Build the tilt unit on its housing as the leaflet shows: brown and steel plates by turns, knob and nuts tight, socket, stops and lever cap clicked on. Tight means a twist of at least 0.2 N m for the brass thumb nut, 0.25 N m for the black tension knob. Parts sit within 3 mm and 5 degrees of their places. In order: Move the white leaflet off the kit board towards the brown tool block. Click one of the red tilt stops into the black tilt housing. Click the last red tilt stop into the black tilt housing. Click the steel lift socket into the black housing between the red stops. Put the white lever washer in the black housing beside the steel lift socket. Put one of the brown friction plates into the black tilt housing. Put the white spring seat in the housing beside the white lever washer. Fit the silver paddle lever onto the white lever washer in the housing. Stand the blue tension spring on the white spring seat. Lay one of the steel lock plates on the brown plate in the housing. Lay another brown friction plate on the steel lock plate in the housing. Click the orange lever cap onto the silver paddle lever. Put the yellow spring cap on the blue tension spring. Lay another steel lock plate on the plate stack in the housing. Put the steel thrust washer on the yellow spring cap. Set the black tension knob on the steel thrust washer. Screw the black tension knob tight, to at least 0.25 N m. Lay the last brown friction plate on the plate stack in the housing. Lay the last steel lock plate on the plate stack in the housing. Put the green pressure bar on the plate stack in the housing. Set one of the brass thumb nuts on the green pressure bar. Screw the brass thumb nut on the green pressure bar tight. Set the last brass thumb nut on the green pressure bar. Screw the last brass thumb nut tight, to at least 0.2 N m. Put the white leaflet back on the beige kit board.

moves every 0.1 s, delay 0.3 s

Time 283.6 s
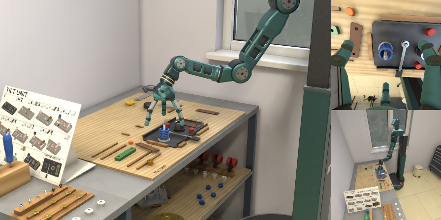C519 R497682758500600500585500552148t500415653i573542653m427542653e576635778

R492488515500504500500t500513500i490494500m510494500
R486483527499508501500t500511500i491495500m509495500
R482485539499511501500t500508499i491495499m509495499
R481488547500512501500t500505500i491495500m509495500
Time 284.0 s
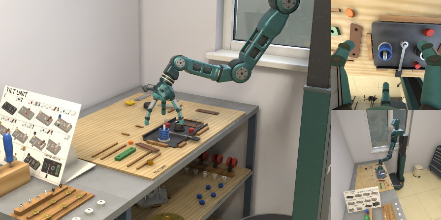C519 R496680761500600500587500550137t500424653i567539653m433539653e575634779

R482491550500513501500t500504500i491495500m509495500
R484493550499513502500t500505500i490494500m510494500
R486494550500512502500t500507500i490494500m510494500
R488495551500512502500t500508500i490494500m510494500
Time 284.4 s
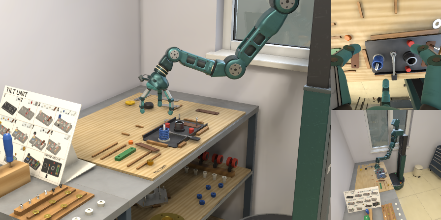C519 R488674779499600499594502535114t500432653i556532653m444532653e570631786

R490496552500513502500t500508500i490494500m510494500
R493497552500513502500t500508500i490494496m510494496
R494496552500512502500t500508500i490494491m510494491
R497497552500512501500t500508500i490494487m510494487
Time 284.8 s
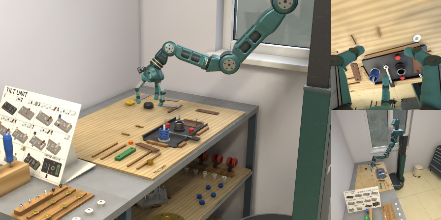C519 R483672800496600498598504517089t500442653i543525653m457525653e567628794

R499497552500512501500t500511497i495497493m505497493
R501498553501512502500t500512492i496498493m504498493
R503498553501512502500t500511489i497498496m503498496
R505498552500512501500t500510487
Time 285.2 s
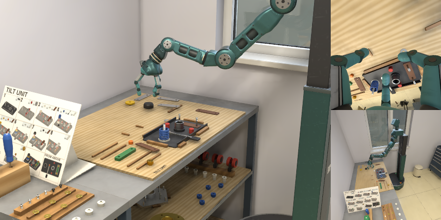C519 R481671825493600499600507497059t500456651i530517641m470517641e565624803

R507498552500512501500t500510496i494496497m506496497
R509499552501511502500t500498502i500500499m500500499
R511499551501511502500t500499499
R513499551501511502500t500500497
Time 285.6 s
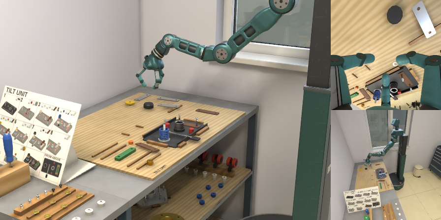C519 R483670845492600500598508481045t500468639i526515637m474515637e564620813

R515499551500512502500
R515499546500511501500t500501498
R514499539501509501500
R510500527501506501500
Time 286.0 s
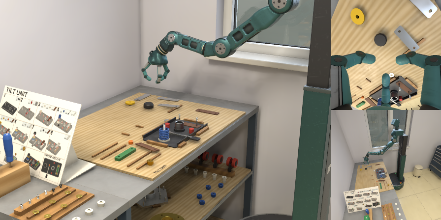C519 R488670866489599502593511466047t500468638i527516636m473516636e566616822

R505500512
hold
hold
hold
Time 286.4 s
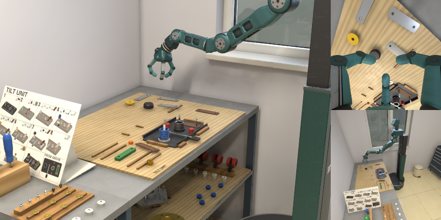C519 R492670879488599503589512457047t500468637i528516636m472516636e567613828

R500500500
hold
R500504500e500503500
R500511500e500511500
R500519500e500518500
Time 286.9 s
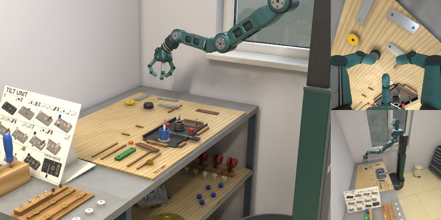C519 R493670878488599503590512457047t500468637i528516636m472516636e567614828

R500526500e500521500
R500525500e499520500
R500522500e500520500
R500519500e500520500
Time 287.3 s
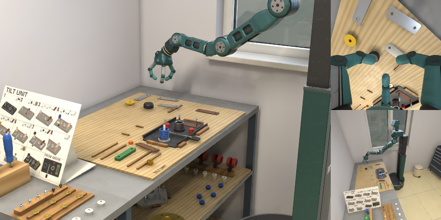C519 R493677878488599503590512457047t500468637i528516636m472516636e567620828

R500520500e500520500
R500520500e500520500
R500520500e500520500
R500519500e500520500
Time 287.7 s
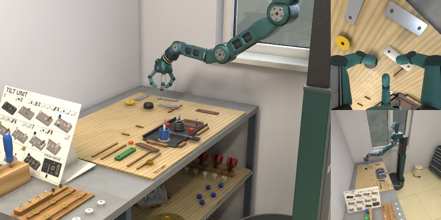C519 R493686878488599503590512457047t500468637i528516636m472516636e567628828

R500515500e500520500
R500508500e500516500
hold
hold
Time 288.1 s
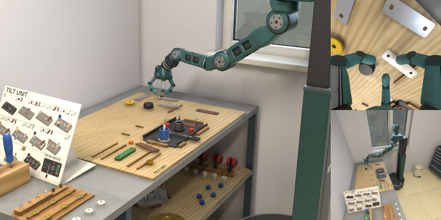C519 R493694878488599503590512457047t500468637i528516636m472516636e567637828

hold
hold
R501510498499500498500
R501520496497501497500
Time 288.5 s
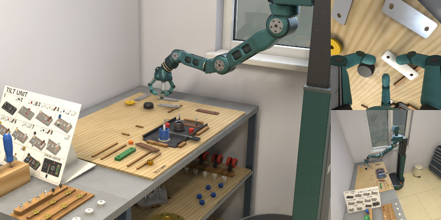C519 R493695878488599503590512457047t500468637i528516636m472516636e567639828

R501524495497501498500
R501522496498501499500
R501517498499500499500
R500511500
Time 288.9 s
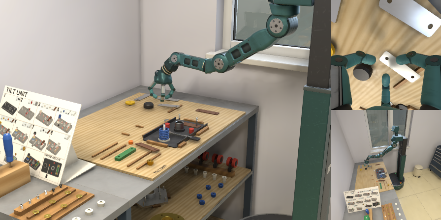C519 R493701877491600500589508456047t500468637i528516636m472516636e565636829

hold
R500502500
hold
hold
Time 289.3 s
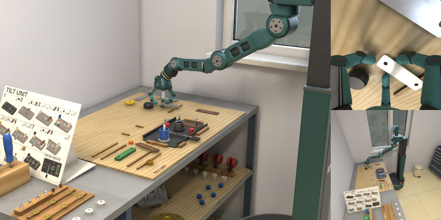C519 R493706876492600499590507456047t500468637i528516636m472516636e564634830

Rt500502500i498499500m502499500
Rt500507500i496498500m504498500
Rt500509500m504498500
Rt500505500i496498500m504498500
Rt500503500i500500501m504498500
R500500500i501500500m501499500
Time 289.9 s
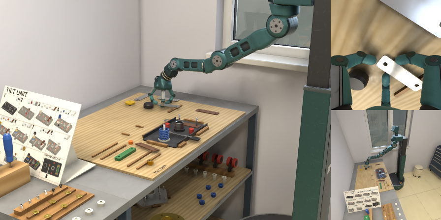C519 R493706876492600499590507456038t500474637i525514636m475514636e564634829

Rt500501498i494497497m505497497
Rt500507495i486492492m513493492
Rt500512491i480488486m519489486
Rt500510494i483490489m517490488
Rt500501500i486492492m514492491
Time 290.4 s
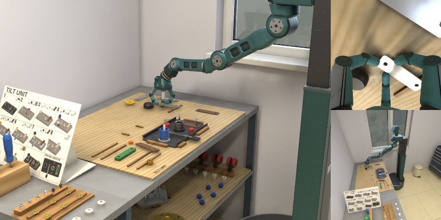C519 R493707876492600499590507456032t500478635i523513635m478513636e564634830

Rt500495504i490494495m511494494
Rt500492505i493496497m507496496
R500499500t500492504i497498499m504498498
R500498500m503498498
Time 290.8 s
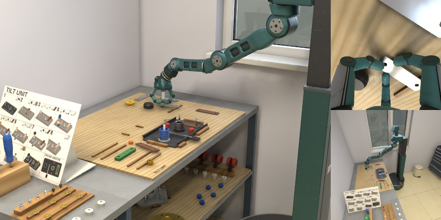C519 R493707876492600499590507456027t500485631i522513635m478513636e564634830

hold
Rt500499500i497498498
hold
R500494500
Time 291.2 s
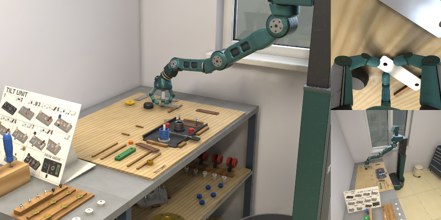C519 R493706876492600499590507456033t500477635i523513636m477513636e564634829

R501485500
R500479499500497500500
R500478497500492500500
R499482493502483501500
R498488489503474502500
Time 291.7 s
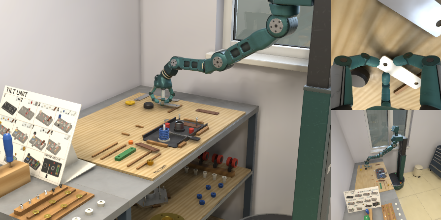C519 R493702876492600500590507456033t500477635i523513636m477513636e565636829

R497493487504469502500
R496495488505468503500
R495496488506468503500
R494496489507467504500
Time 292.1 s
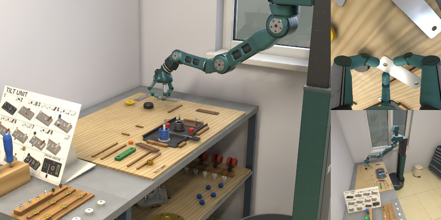C519 R493696873490599501598510484033t500477635i523513636m477513636e567638828

R494496490508468504500
R494497490509468504500
R493497490510468504500
R493497490510469504500
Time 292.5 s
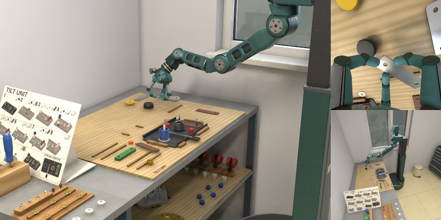C519 R490694868484599504594514532033t500477635i523513636m477513636e567637829

R493497490511469504500
R493498490512469504500
R493498490513469503500
R493498490513470502500
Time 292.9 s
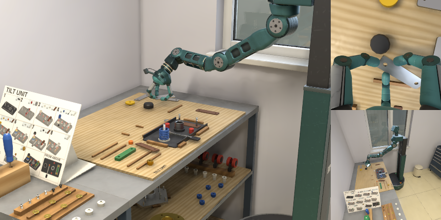C519 R487693864475596509569511571033t500477635i523513636m477513636e565635830

R493498490514470502500
R493498490514470502500
R494498489515471501500
R495498489515471501500
